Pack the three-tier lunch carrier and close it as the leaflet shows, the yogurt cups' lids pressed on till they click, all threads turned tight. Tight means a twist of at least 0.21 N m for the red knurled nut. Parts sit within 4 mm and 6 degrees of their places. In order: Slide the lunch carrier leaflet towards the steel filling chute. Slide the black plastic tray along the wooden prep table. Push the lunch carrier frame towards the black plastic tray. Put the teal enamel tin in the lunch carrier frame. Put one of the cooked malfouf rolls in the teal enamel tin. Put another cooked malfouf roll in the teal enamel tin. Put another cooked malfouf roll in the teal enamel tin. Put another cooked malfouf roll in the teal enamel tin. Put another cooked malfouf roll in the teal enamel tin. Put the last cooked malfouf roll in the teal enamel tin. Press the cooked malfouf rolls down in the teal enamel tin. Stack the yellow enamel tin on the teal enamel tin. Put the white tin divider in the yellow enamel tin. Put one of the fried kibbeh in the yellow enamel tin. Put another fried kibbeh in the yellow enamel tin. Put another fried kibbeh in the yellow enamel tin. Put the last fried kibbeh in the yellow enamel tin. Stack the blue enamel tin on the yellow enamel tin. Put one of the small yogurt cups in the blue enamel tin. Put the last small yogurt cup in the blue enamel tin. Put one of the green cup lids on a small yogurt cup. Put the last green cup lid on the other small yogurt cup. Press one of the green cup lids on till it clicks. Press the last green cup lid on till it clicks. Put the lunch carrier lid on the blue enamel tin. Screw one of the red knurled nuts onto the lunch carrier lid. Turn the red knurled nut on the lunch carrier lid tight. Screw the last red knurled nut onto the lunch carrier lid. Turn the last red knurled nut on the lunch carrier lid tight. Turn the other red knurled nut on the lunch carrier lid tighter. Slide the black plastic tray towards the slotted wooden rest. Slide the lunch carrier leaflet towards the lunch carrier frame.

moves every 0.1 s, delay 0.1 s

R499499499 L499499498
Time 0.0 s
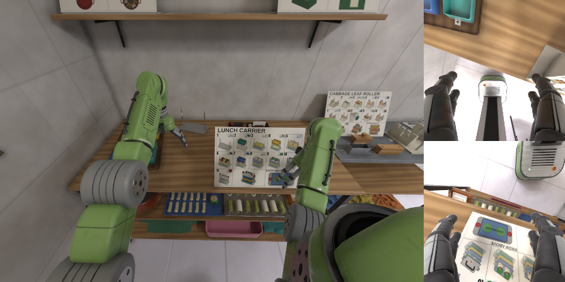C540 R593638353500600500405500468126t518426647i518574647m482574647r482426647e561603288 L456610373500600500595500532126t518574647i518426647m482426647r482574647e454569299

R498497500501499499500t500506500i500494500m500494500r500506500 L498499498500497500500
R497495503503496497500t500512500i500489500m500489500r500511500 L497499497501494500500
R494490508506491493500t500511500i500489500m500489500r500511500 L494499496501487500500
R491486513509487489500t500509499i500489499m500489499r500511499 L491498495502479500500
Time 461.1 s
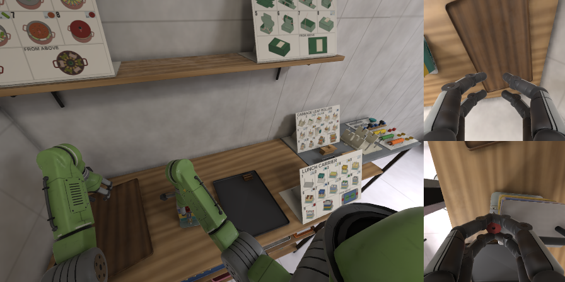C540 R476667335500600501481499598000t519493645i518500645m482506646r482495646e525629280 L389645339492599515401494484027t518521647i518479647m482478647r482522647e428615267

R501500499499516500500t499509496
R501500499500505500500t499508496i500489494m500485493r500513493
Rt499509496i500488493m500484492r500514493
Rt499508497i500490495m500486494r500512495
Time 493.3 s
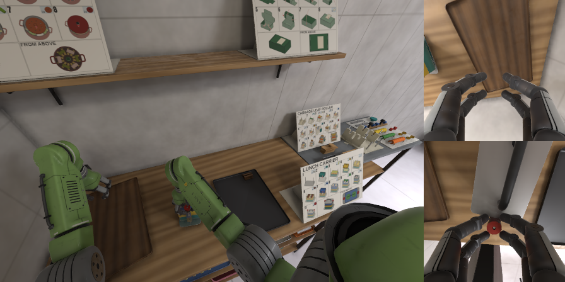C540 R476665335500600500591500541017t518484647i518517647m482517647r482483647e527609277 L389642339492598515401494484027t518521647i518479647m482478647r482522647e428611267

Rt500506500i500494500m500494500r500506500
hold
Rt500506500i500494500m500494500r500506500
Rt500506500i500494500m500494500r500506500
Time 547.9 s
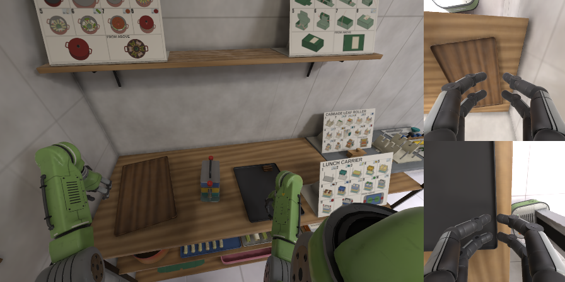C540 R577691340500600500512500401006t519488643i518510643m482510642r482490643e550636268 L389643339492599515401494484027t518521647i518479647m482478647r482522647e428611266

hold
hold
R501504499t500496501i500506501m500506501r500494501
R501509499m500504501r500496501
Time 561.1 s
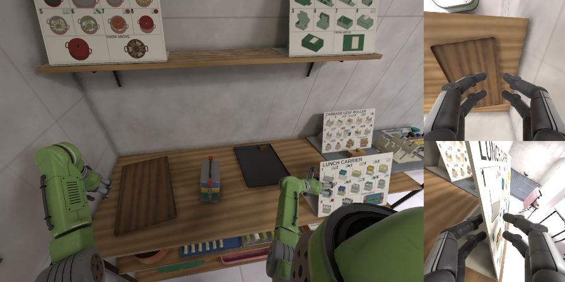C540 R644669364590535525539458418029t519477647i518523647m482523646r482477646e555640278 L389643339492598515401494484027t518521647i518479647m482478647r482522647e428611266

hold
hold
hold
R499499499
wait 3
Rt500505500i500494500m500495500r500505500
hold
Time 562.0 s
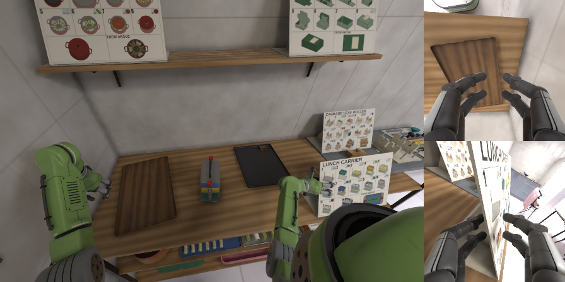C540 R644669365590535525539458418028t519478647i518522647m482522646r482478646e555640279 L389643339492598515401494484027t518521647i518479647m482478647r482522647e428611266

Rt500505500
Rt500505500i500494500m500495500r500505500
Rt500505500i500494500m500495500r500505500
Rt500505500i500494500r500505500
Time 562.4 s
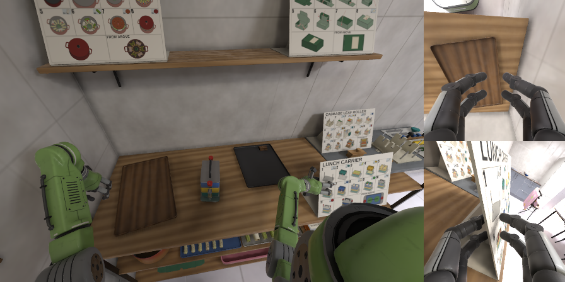C540 R644669365590535525539458418015t519484647i518516647m482517646r482483647e555640279 L389643339492598515401494484027t518521647i518479647m482478647r482522647e428611266

Rt500505500i500494500m500495500r500505500
Rt500505500i500494500m500495500r500505500
Rt500505500i500499499m500495500r500505500
Rt500505500i500500499m500495500r500505500
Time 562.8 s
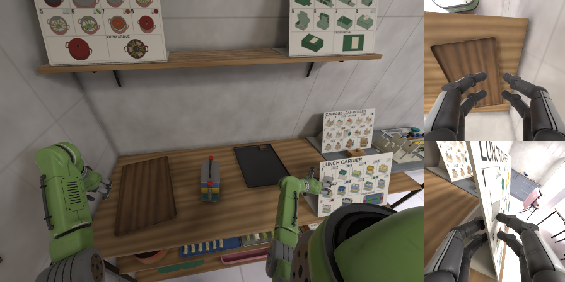C540 R644669365590535525539458418004t519491647i518510648m482511647r482489647e555640279 L389643339492598515401494484027t518521647i518479647m482478647r482522647e428611266

Rt500505500m500495500r500505500
Rt500501500m500500499r500505500
Rt500508496i500488495m500488494r500510495
Rt500516491i500476488m500475486r500521488
Rt500522486i500468481m500467479r500529480
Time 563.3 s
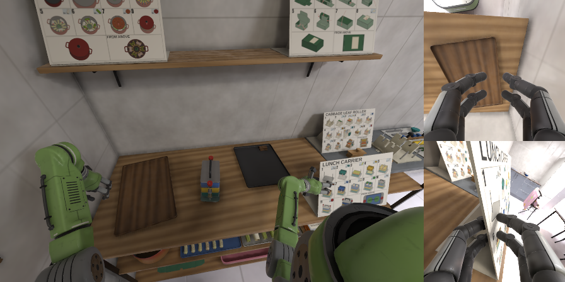C540 R644669365590535525539458418001t519494647i518510646m482510647r482494647e555640279 L389643339492599515401494484027t518521647i518479647m482478647r482522647e428611266

Rt500521487i500470483m500468481r500528482
Ri500472483m500470482
R499499499500500500500
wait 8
R498499499
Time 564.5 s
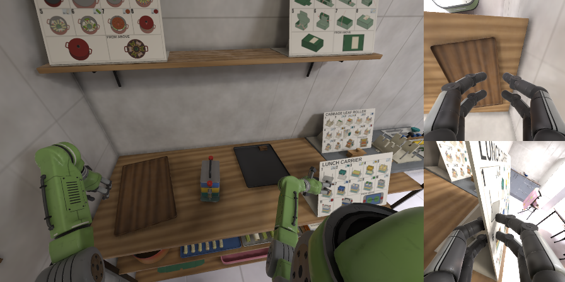C540 R644669365591534525538457418000t519495646i518508645m482508646r482495646e555640279 L389643339492598515401494484027t518521647i518479647m482478647r482522647e428611266

R495499498
R489499497
R481499496
R474499495
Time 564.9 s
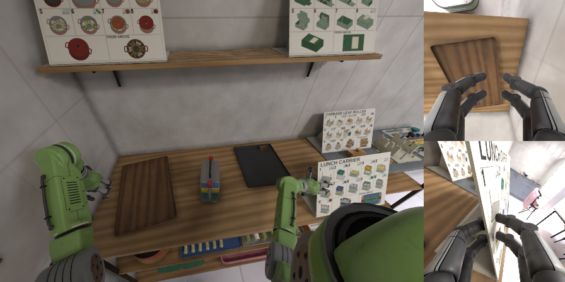C540 R640669364591534525539457418000t519495646i518508645m482508646r482495646e554640278 L389643339492598515401494484027t518521647i518479647m482478647r482522647e428611266

R469499494
R466499494
R464499494
R464499495
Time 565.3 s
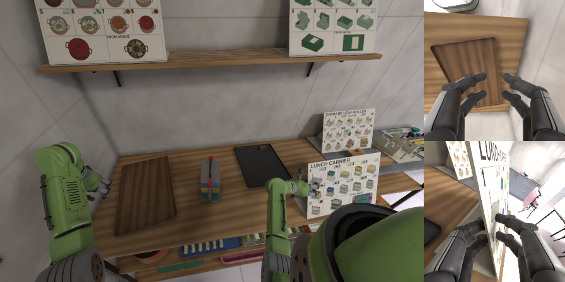C540 R627669362590534525539457418000t519495646i518508645m482508646r482495646e550641273 L389643339492599515401494484027t518521647i518479647m482478647r482522647e428611266

R465499495
R465499494
R464499494
R464499494
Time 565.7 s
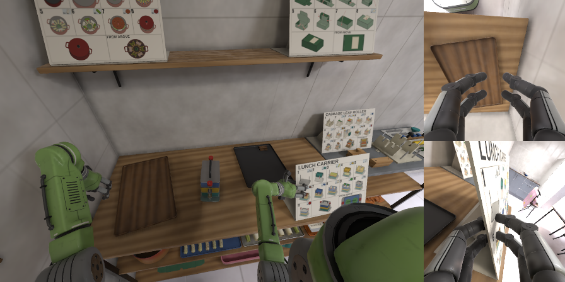C540 R611669360591534525539457418000t519495646i518508645m482508646r482495646e546641268 L389643339492599515401494484027t518521647i518479647m482478647r482522647e428611266

R465499494
R465499494
R464499495
R464499495
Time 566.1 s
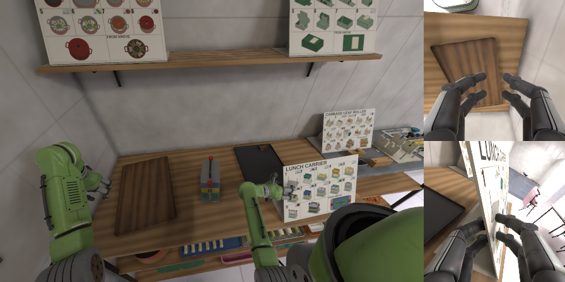C540 R593669358591534525539457418000t519495646i518508645m482508646r482495646e544641265 L389643339492598515401494484027t518521647i518479647m482478647r482522647e428611266

R464499495i500473485
R464499495
R465499495
R464499494
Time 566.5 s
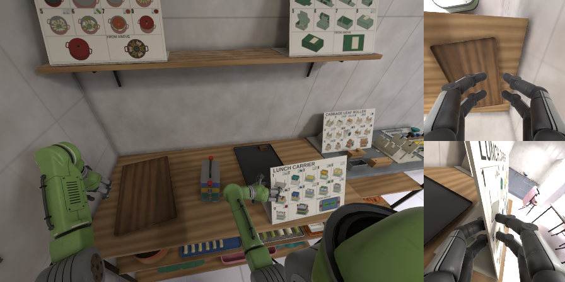C540 R580669356591534525539457418000t519495646i518508645m482508646r482495646e543641265 L389643339492599515401494484027t518521647i518479647m482478647r482522647e428611266

R464499494
R465499495
R465499495
R464499495
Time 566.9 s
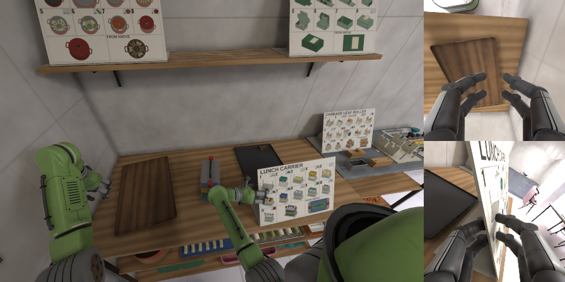C540 R564669354591534525539457418000t519495646i518508645m482508646r482495646e540640267 L389643339492598515401494484027t518521647i518479647m482478647r482522647e428611266

R464499495
R467499495
R473499496
R480499497
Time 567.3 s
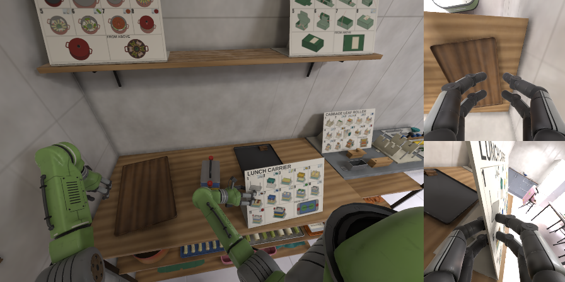C540 R549669352591534525539457418000t519495646i518508645m482508646r482495646e535638271 L389643339492599515401494484027t518521647i518479647m482478647r482522647e428611266

R487499497
R493499498
hold
hold
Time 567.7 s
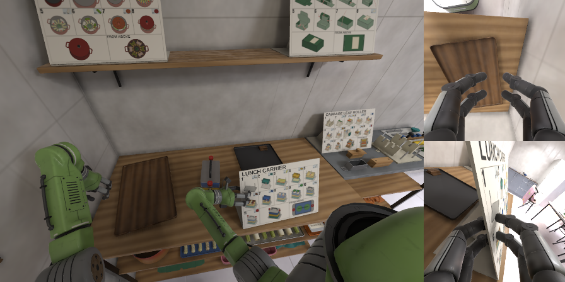C540 R544669351591534525539457418000t519495646i518508645m482508646r482495646e533637273 L389643339492599515401494484027t518521647i518479647m482478647r482522647e429611266

hold
hold
hold
R502499499
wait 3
Rt500511494i500486494m500484493r500515492
Rt500501500i500499500m500499500r500501500
Rt500499500i500501500m500501500r500499500
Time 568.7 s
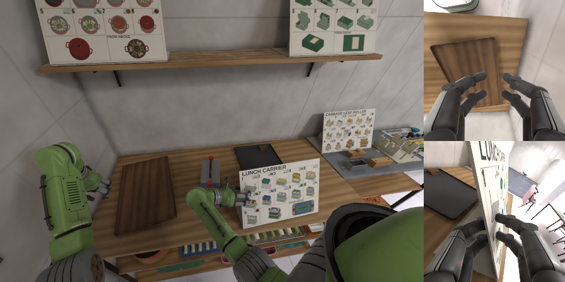C540 R544669351591534525539457418000t519495646i518508645m482508646r482495646e533637273 L389643339492599515401494484027t518521647i518479647m482478647r482522647e429611266

Rt500499500i500501500m500501500r500499500
Rt500499499i500502499m500502499r500499499
Rt500498499i500502499m500502499r500498499
Rt500490499i500510500m500509499r500490499
Rt500485500i500513501m500512501r500485500
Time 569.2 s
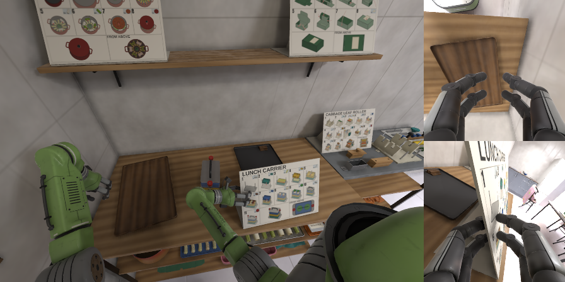C540 R544669351590535525539458418004t519491646i518511645m482511645r482491646e533637273 L389643339492598515401494484027t518521647i518479647m482478647r482522647e428611266

Rt500488500i500510501m500510501r500488501
Rt500494501i500505501m500505501
hold
hold
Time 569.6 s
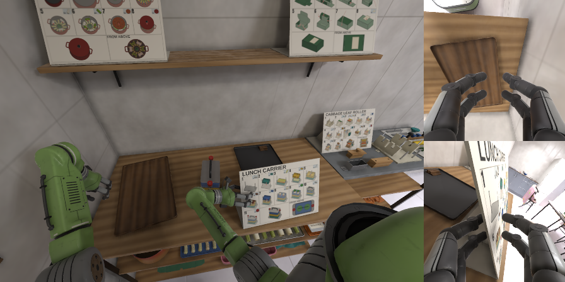C540 R544669351590535525539458418029t519478647i518522646m482522646r482478646e533637273 L389643339492598515401494484027t518521647i518479647m482478647r482522647e428611266

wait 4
R498500498
R492500497
R485499495
R478499494
R474498490
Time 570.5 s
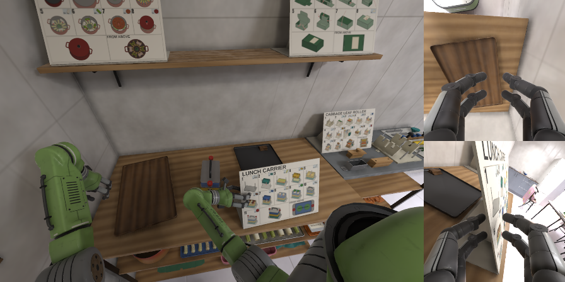C540 R539669350590535525539458418029t519478647i518522647m482522646r482478647e530636275 L389643339492598515401494484027t518521647i518479647m482478647r482522647e428611266

R472496485
R475494481
R482492478
R487490476
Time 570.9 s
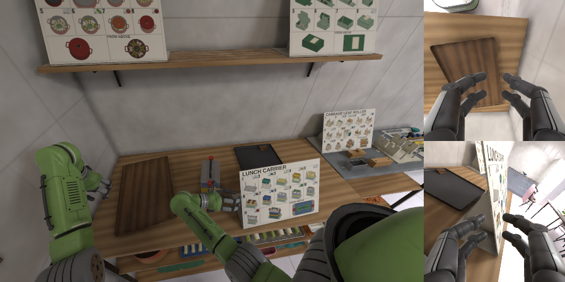C540 R529667345590534525539458418029t519478647i518522647m482522646r482478647e526633274 L389643339492599515401494484027t518521647i518479647m482478647r482522647e429611266

R491491479
R495494485
R498497492 L501499499
hold
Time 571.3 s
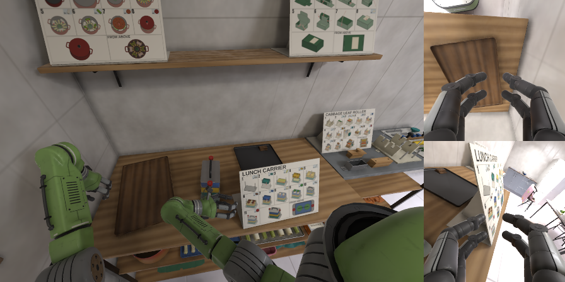C540 R524664337590535526539458418029t519478647i518522647m482522646r482478647e525622273 L389643339492598515401494484027t518521647i518479647m482478647r482522647e428611267

hold
hold
R501499499
hold
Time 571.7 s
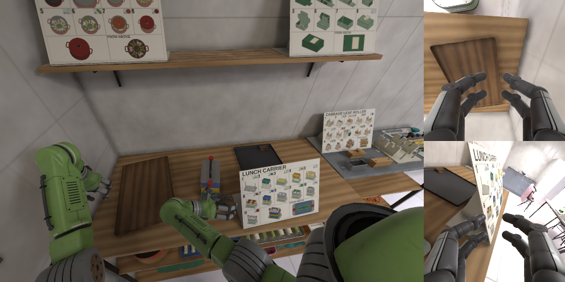C540 R524664336590535525539457418029t519478647i518522647m482522646r482478647e524620273 L389643339492599515401494484027t518521647i518479647m482478647r482522647e429611266

hold
hold
hold
hold
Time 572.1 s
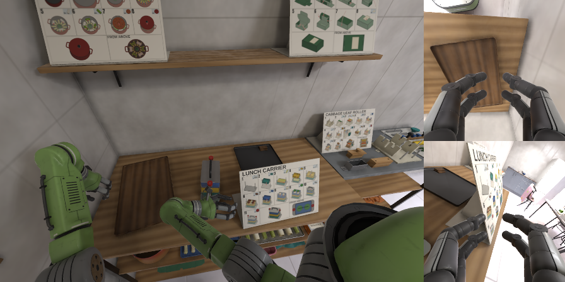C540 R524664336590535525539458418029t519478647i518522647m482522646r482478647e524620273 L389643339492598515401494484027t518521647i518479647m482478647r482522647e429611266

hold
hold
hold
hold
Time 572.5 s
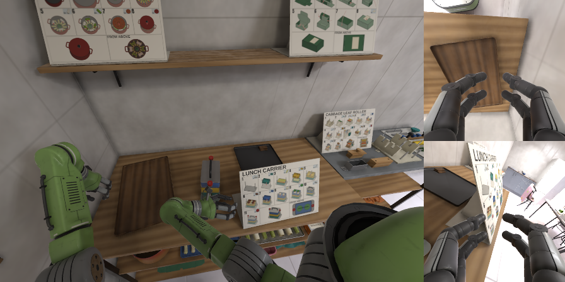C540 R524664336590535525539458418029t519478647i518522647m482522646r482478647e524620273 L389643339492599515401494484027t518521647i518479647m482478647r482522647e429611266

done
